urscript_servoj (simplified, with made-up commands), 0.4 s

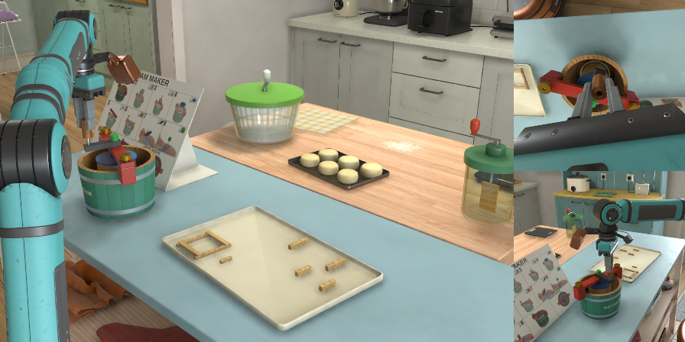R joints -42 13 70 1 97 42, 596 481 230, -2 0 -100, 0 100 0, 22. Camera -324 -693 691, 75 54 -38, 58 -81 -1
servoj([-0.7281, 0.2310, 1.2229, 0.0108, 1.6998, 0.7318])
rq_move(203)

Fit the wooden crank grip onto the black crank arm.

servoj([-0.7283, 0.2244, 1.2635, 0.0103, 1.6645, 0.7315])
rq_move(255)
